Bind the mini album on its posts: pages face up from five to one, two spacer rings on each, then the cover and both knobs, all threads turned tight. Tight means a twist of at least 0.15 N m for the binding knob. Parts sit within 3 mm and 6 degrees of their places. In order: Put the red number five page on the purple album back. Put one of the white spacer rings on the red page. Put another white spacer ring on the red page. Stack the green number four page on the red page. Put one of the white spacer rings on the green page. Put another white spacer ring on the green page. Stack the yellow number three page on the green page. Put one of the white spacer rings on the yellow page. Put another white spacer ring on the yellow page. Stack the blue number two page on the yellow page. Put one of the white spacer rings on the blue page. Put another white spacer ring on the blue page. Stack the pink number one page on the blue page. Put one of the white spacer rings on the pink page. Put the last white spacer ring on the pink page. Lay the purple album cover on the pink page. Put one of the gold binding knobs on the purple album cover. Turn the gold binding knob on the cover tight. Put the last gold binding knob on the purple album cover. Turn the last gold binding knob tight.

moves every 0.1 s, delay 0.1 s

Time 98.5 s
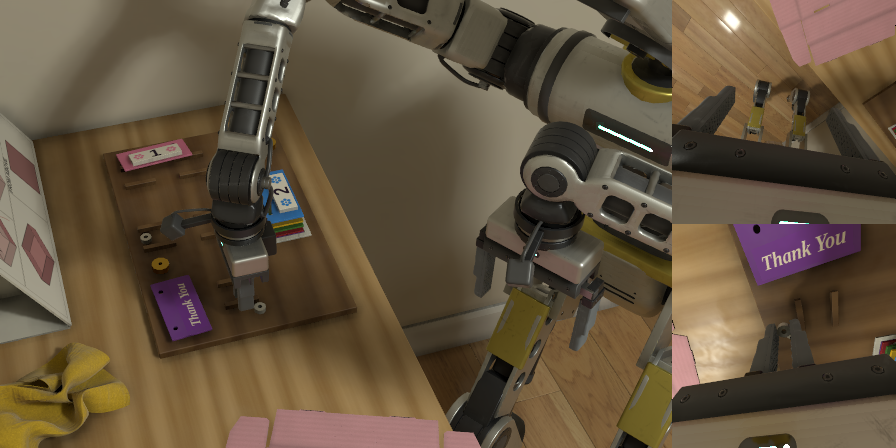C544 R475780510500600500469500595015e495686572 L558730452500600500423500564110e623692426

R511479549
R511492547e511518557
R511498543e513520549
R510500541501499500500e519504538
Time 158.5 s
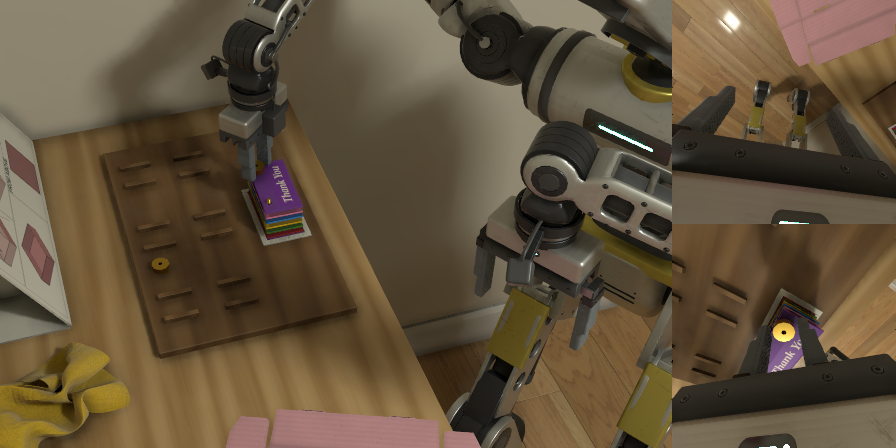C544 R476777567500600500529500596033e518694618 L558730452500600500423500564110e623692426

R500500500500441500500
R500500500500441500500
R500500500500441500500
R500500500500441500500
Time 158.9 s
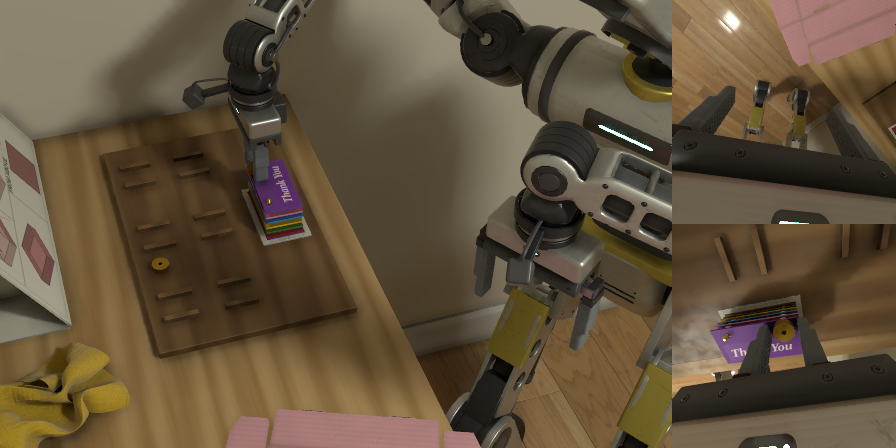C544 R476777567500600500437500577033e518695619 L558730452500600500423500564110e623691426

R500500500500440500500e500506502
R500500500500440500500
R500500500500441500500
R500500500500441500500
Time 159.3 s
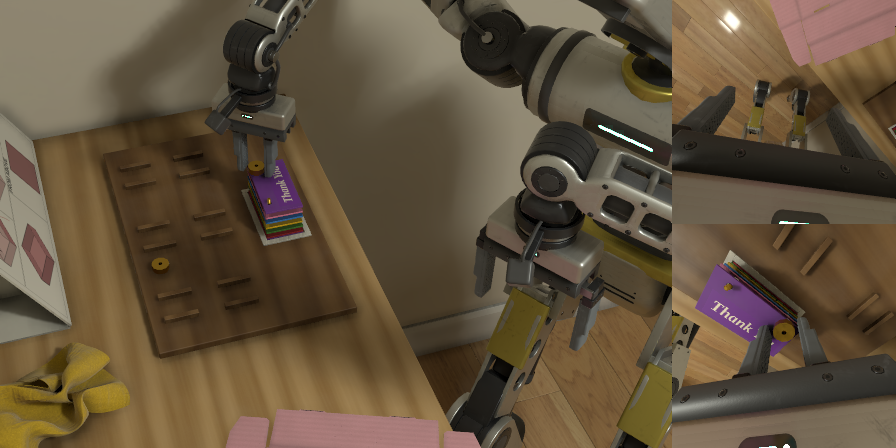C544 R476777567500600500401500512033e518697620 L558730452500600500423500563110e623692426

R500500500500441500500
R500500500500441500500
R500500500500440500500e500506502
R500500500500440500500
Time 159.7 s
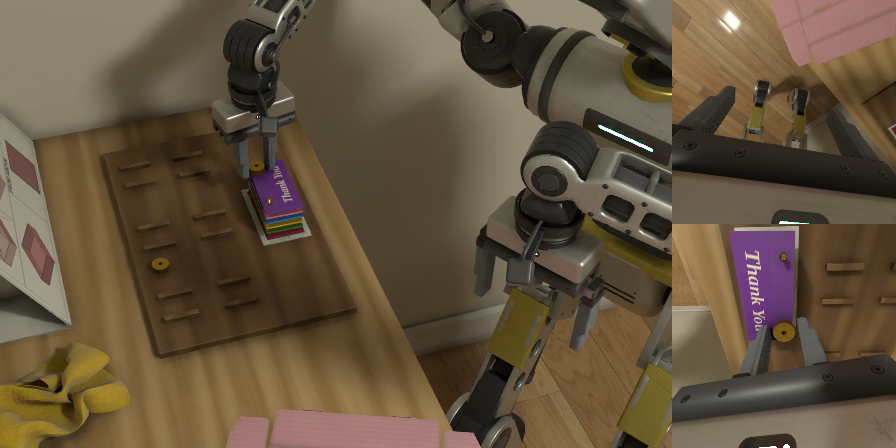C544 R476777566500600500435500424033e518698620 L558730452500600500423500563110e623692426

R500500500500441500500
R500500500500442500500
R500500500500444500500
R500500500500457500500
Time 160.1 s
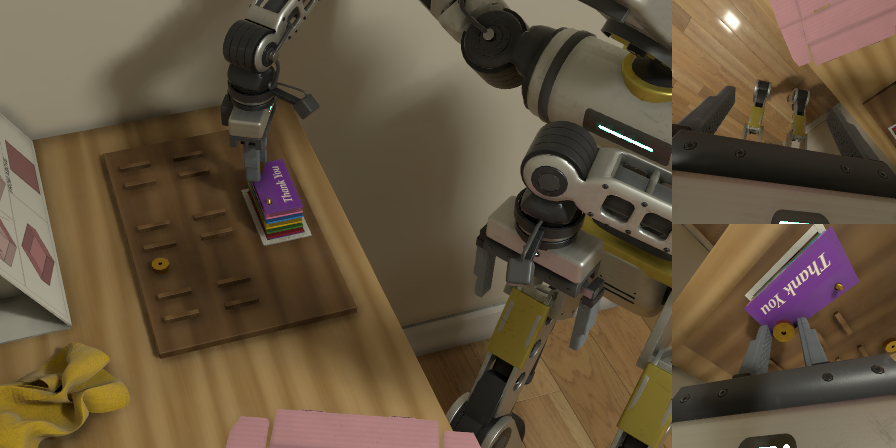C544 R476777566500600500514500401033e518699621 L558730452500600500423500563110e623692426

R500500500500473500485
R500500500500487500500
hold
hold
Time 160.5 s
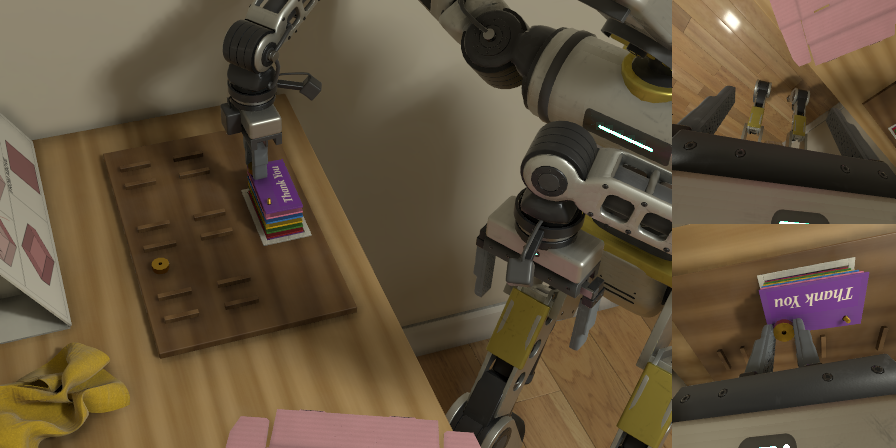C544 R476777566500600500538500408023e518699621 L558730452500600500423500564110e623692426

R500500500500502500500
R500500500500509500500
R500500500500518500500
R500500500500534500500e500501501
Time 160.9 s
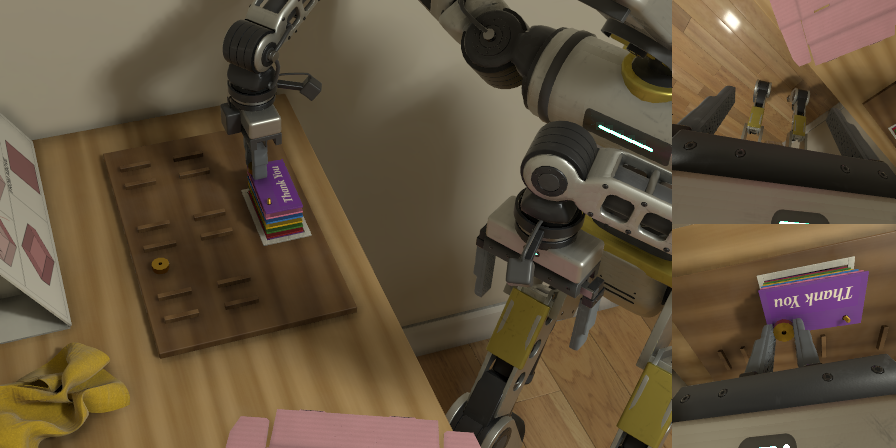C544 R476777566500600500526500403023e518699620 L558730452500600500423500564110e623692426

R500500500500549500500
R500500500500557500500
R500500500500559500500
R500500500500560500500
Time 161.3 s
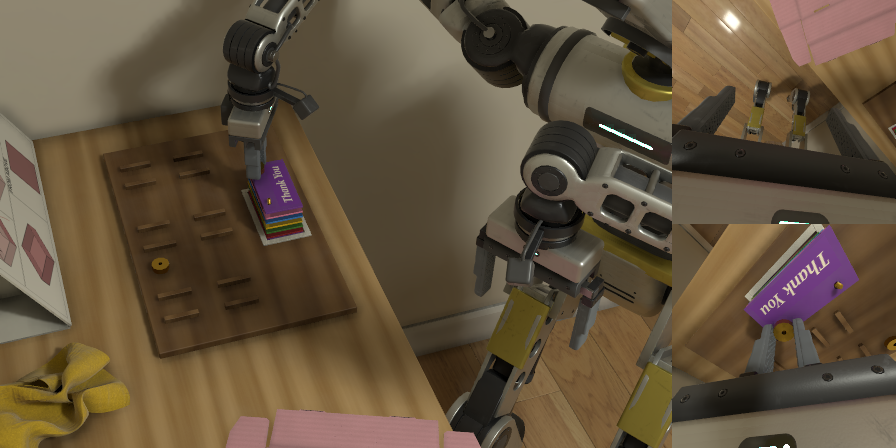C544 R476777566500600500460500408023e518698620 L558731452500600500423500564110e623691426

R500500500500560500500
R500500500500559500500e500500500
R500500500500559500500
R500500500500560500500
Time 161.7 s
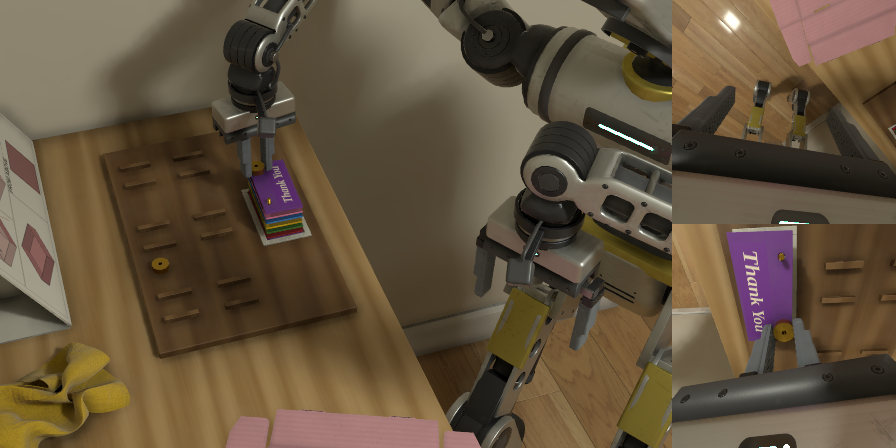C544 R476777567500600500404500471023e518698620 L558731452500600500423500563110e623691426

R500500500500560500500
R500500500500559500500
R500500500500559500500
R500500500500560500500e500499499
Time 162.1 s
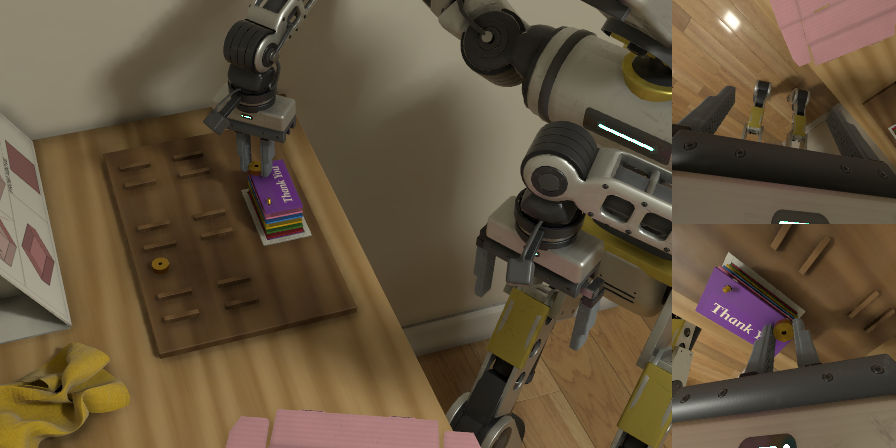C544 R476777567500600500416500555023e518695619 L558730452500600500423500563110e623691426

R500500500500560500500
R500500500500560500500
R500500500500560500500
R500500500500559500500
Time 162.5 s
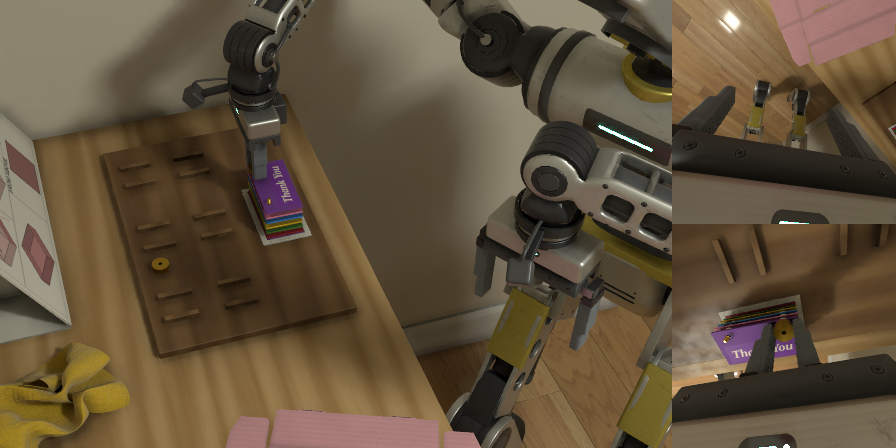C544 R476777566500600500489500599023e518694618 L558730452500600500423500563110e623692426

R500500500500559500500e500497499
R500500500500560500500
R500501500500560500500
R500501500500559500500
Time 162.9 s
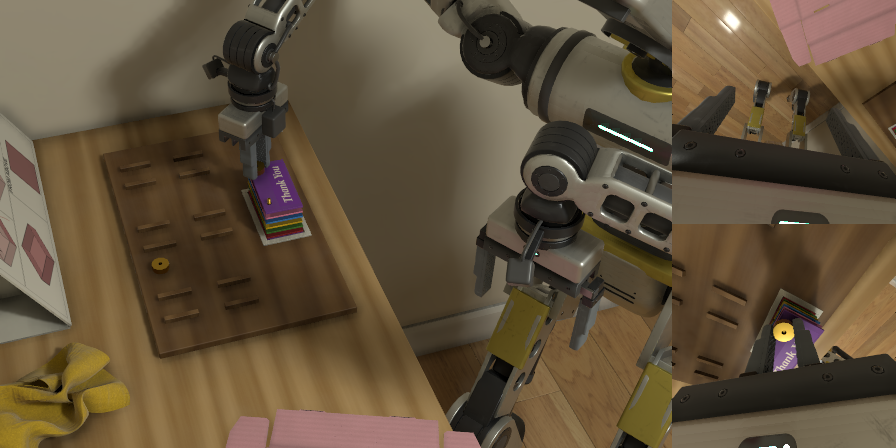C544 R476777566500600500577500564023e518692617 L558730452500600500423500564110e623692426

R500501500500559500500e500496498
R500501500500559500500
R500501500500556500500
R500501500500542500500
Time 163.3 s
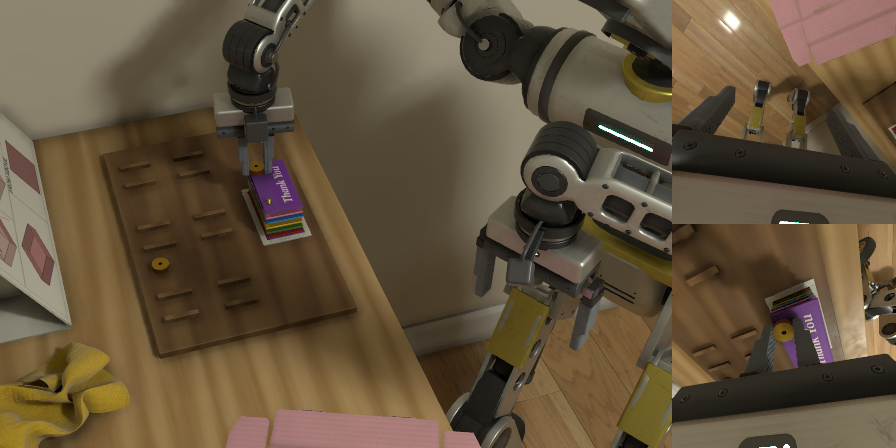C544 R476777566500600500600500494023e518690616 L558731452500600500423500564110e623692426

R500501500500527500510
R500501500500513500500
hold
hold
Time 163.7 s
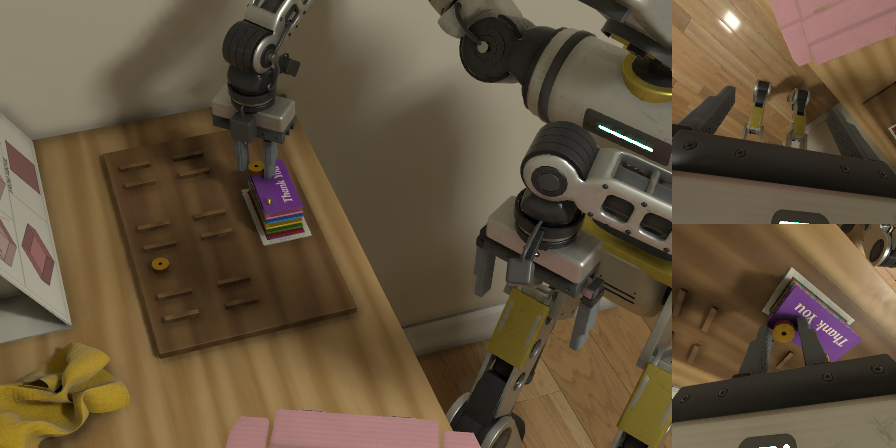C544 R476777567500600500592500461033e518689615 L558730452500600500423500564110e623692426

R500499500500500501500
hold
R500500500500500500500
hold
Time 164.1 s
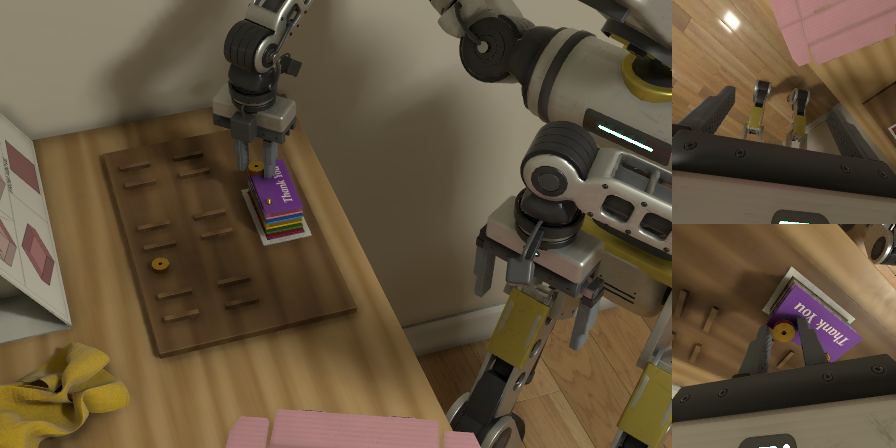C544 R476777567500600500592500461033e518689615 L558730452500600500423500563110e623692426

hold
R500500500500492500500
R500500500500482500500
R500500500500466500500e500507504
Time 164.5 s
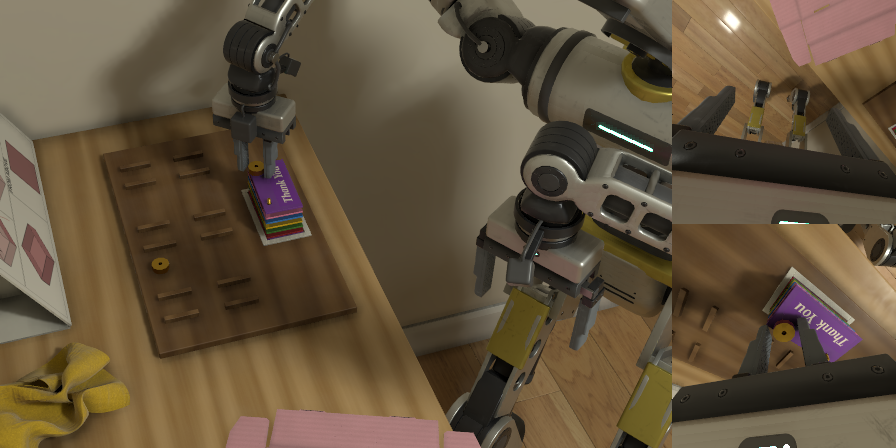C544 R476777567500600500595500468033e518689616 L558730452500600500423500564110e623692426

R500500500500452500500
R500500500500444500500
R500500500500442500500
R500500500500442500500
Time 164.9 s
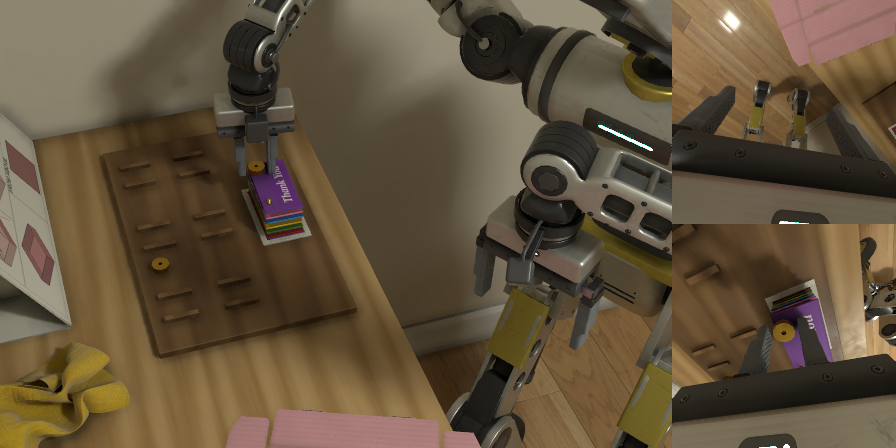C544 R476777566500600500588500547033e518692617 L558730452500600500423500564110e623691426

R500500501501442500500
R500500500500442500500
R500500500500441500500e501507504
R500500500500441500500
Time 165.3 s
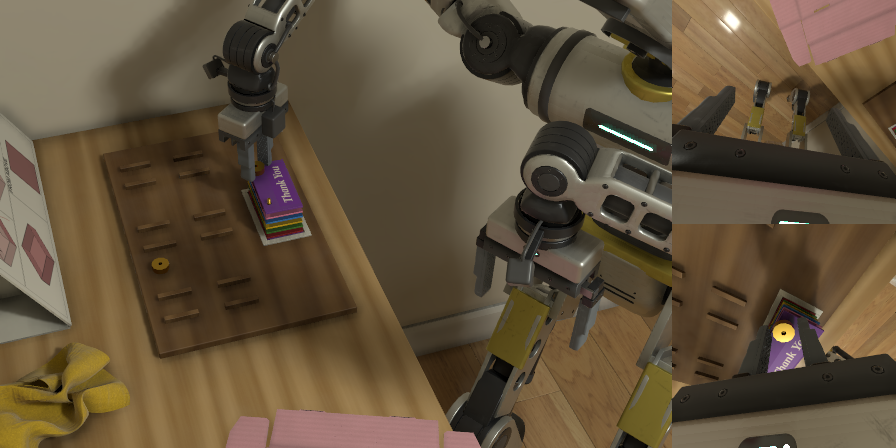C544 R476777567500600500533500594033e518694618 L558731452500600500423500564110e623692426

R500500500500442500500
R500500500500442500500
R500500500500441500500
R500500500500441500500
